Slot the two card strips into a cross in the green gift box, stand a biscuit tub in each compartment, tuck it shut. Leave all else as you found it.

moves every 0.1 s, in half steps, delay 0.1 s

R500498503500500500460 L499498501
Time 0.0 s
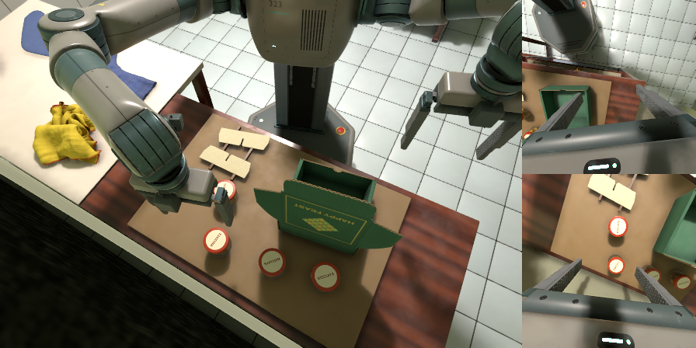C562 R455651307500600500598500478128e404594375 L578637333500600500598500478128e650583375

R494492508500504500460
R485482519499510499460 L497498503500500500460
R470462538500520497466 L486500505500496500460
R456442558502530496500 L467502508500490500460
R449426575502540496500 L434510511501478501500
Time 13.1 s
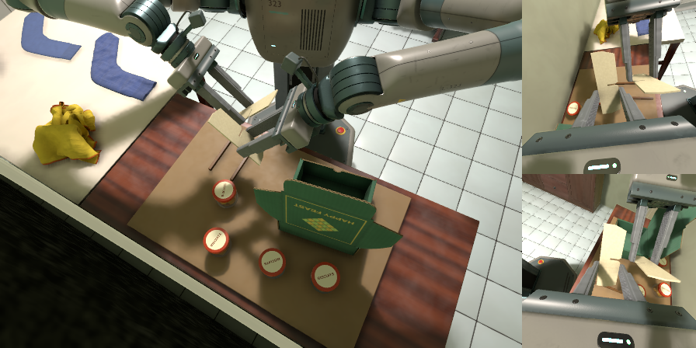C562 R480642364564571470471486405047e363593424 L480639343429569511529514595047e612579348

R494494481499498499500 L507502523
R493494480 L507502526
R493494480 L507502523501502499500
R494496481 L507502523
R495496480 L509502525
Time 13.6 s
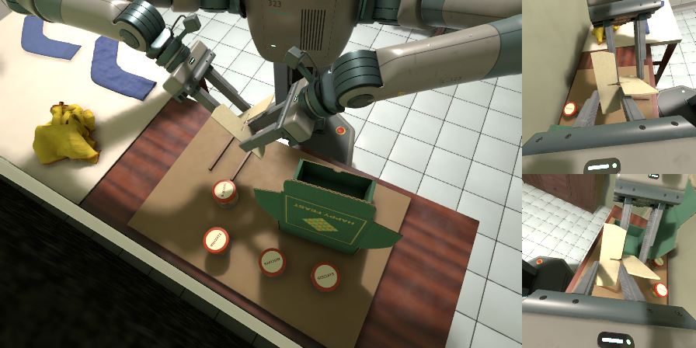C562 R478641360564571471472486405047e362595424 L481639347429569511529514595047e613578349

R495496480 L509502525
R495494480499502501500 L510502526
R494494478 L508502527e505488509
R494494478 L509502525
R495496483 L506502522
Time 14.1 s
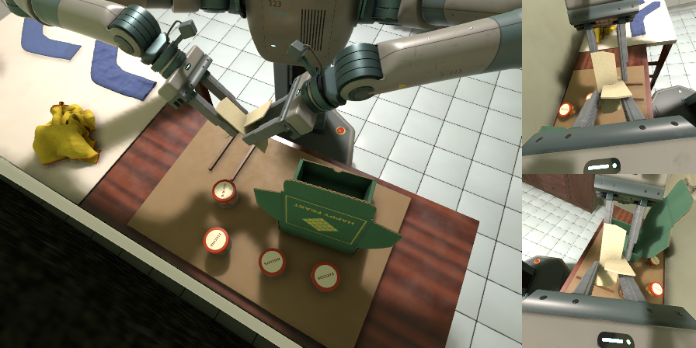C562 R477640355564571470472486405047e363596422 L483640352429569512529514595047e614575351

R496496487 L505500514
L505500514500502500500
hold
hold
hold
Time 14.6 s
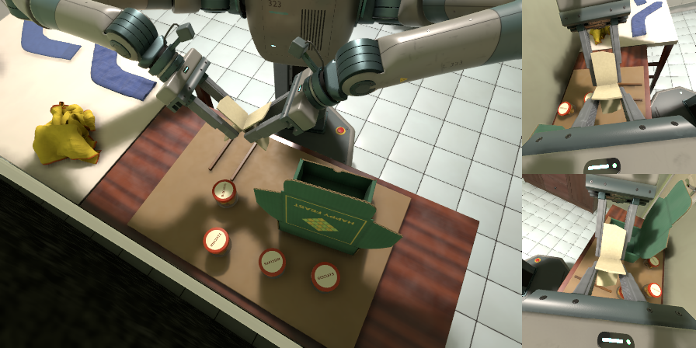C562 R477640354565571472474486405047e363596421 L483640352428569510527514595047e614573353

R499498496 L501500507
R499498501e503488506 L500500503
R500498503e501492504
Re501496501 L500498503500502500515
hold
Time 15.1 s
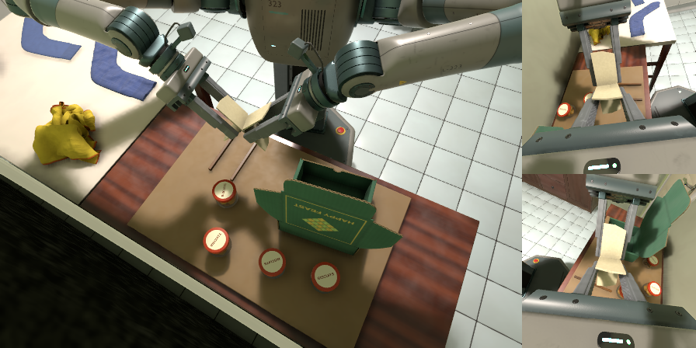C562 R477640354564571470471486405047e363595422 L483640353429569511529514595047e614575352

hold
hold
L503498500
L508492500
R503500503500498500500 L518482500
R503500503493490504500 L537462496
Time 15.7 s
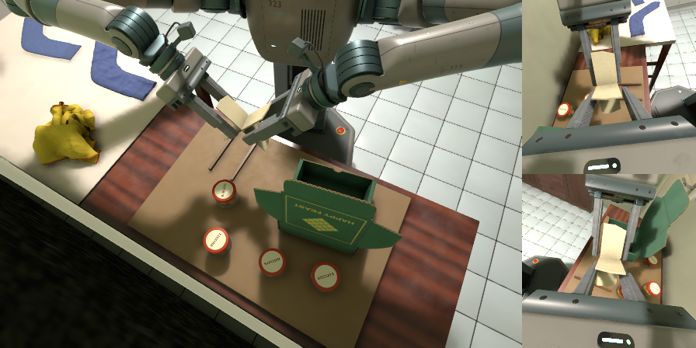C562 R476640354564571470471486405047e363595422 L484640352429569511529514595062e615575352

R503498503483480508500 L556446493
R501498501468464515500 L560442495496506501500
R501498501455450522500 L550450501490512501460
R501498501446442524500e500516492 L526472511481520503460
R501498501443438527500 L503492519474526504477
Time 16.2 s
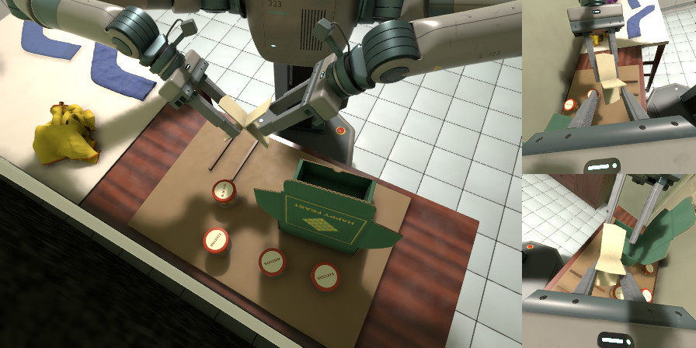C562 R477640354564571470495465406047e363598421 L494630351429569512532518593026e626578356

R500498503442436525500 L489504526469530504500
R500498503443436527500 L484508527466532507500
R499498501442436525500 L483510529466534507500e484504488
R501498501440436527500 L483512529466534507500e484504488
R501500501440436527500 L484510527466534504500
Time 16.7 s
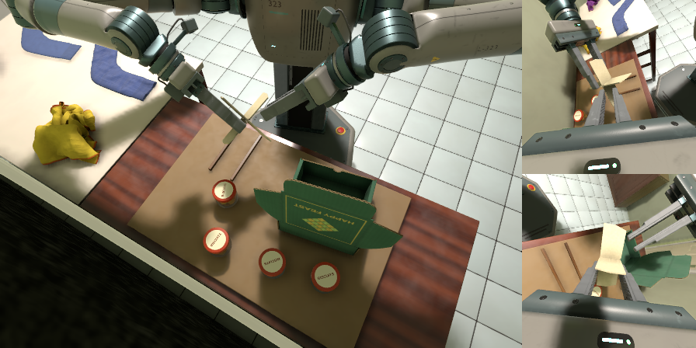C562 R476640354564571470540436434047e362601420 L492631356429569511549537579018e625579355

R503500503445440525500e500514492 L483510529466534504500
R501498501455450522500 L484508527467532505500
R501498501467462517500 L484510527467532505500
R501498501480478510500 L489508523473526506500
L491506516474524504500
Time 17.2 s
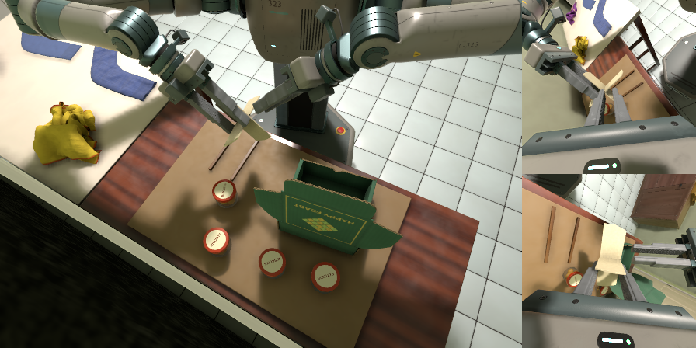C562 R477640354564571470570430486047e362604418 L488633362429569512565558550018e620579352

L495502510460540506500
L498500507439560509500
L501500504421576511500
L501498501420578513500e498542480
L501498501441556510500
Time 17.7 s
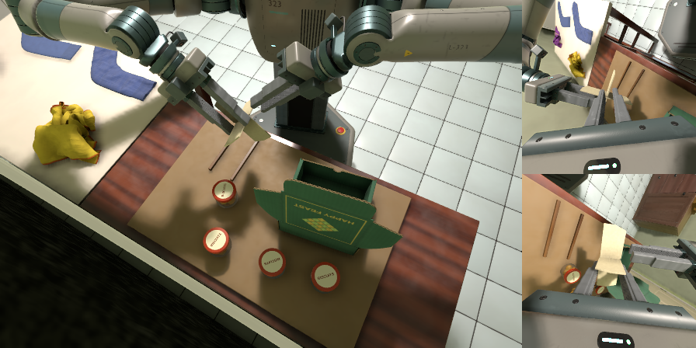C562 R477640354564571470571431489047e362605418 L487634364429569511570571505018e619584349

L501498501470530505500
hold
hold
hold
L497502503
L491508502
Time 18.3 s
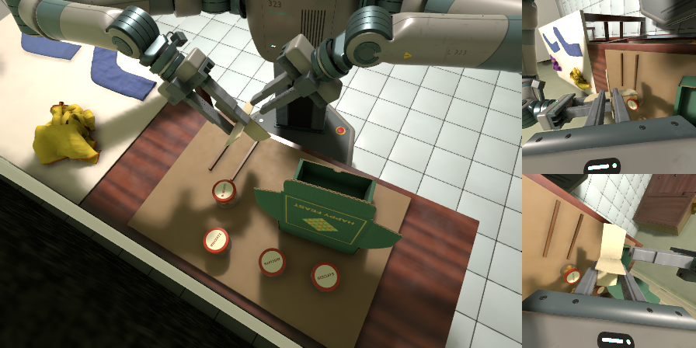C562 R477640354564571470571431489047e362605418 L487634364429569512564571470018e619588348

L483516505
L476524506497498500500
L473526508
L474524507
L481518506
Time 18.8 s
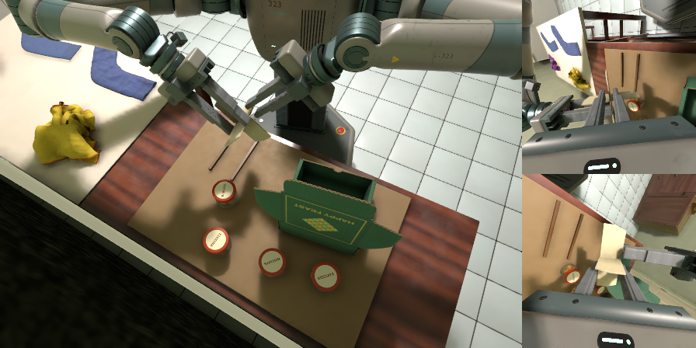C562 R477640354564571470571431489047e362605418 L483638364429570510564570470018e615587346

L487512504
L494506503
hold
hold
hold
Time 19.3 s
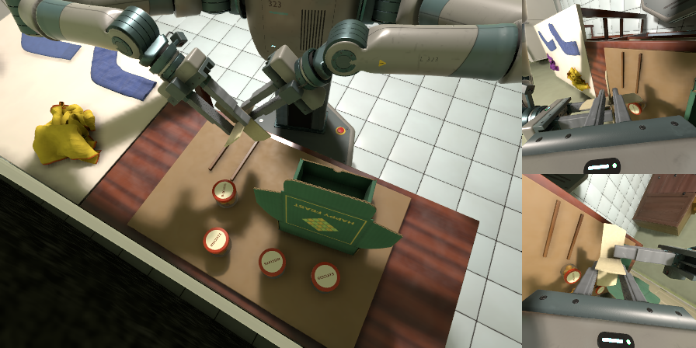C562 R477640354564571470571431489047e362605418 L480641365429570510564570470018e611587344

L501498501500500500482
hold
hold
hold
R501498501500500500515
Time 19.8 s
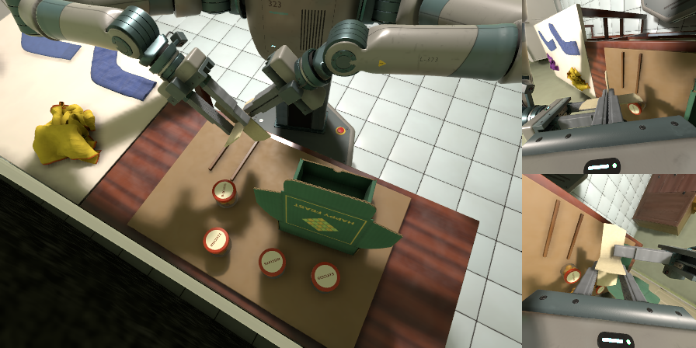C562 R477640354564571470571431489047e362605419 L480641365429570510564570470001e611587344

hold
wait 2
R498496504
R494490505
R479474513
R462454521
